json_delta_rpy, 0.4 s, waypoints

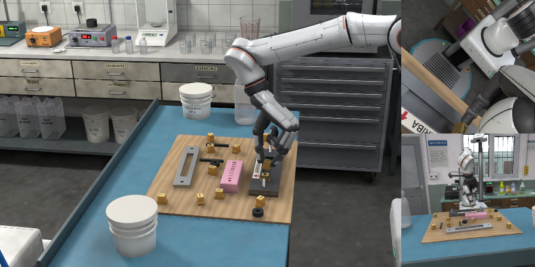R 527 -14 79, 20 22 -95, -98 -2 -21, 5, tips 21 47 176, 23 82 178, 10 64 89, -15 61 79, -31 59 72. Base. Camera 359 1329 795, 23 -87 -43, -97 -24 -4

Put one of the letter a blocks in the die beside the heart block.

{"arm": {"position": {"x": 0.7, "y": 6.4, "z": -1.5}, "rotation": {"roll": 0.4, "pitch": -0.7, "yaw": 2.1}, "grip": 0.00, "thumb": {"thumb_x": 1.1, "thumb_y": 10.9, "thumb_z": -3.0}, "index": {"index_x": 1.6, "index_y": -11.0, "index_z": -3.2}, "middle": {"middle_x": -0.1, "middle_y": -0.5, "middle_z": 0.1}, "ring": {"ring_x": -0.4, "ring_y": 0.5, "ring_z": -0.3}, "little": {"little_x": 0.7, "little_y": -0.1, "little_z": 0.0}}, "base": {"forward": -0.1, "left": 0.6, "turn_left": 0.0}}
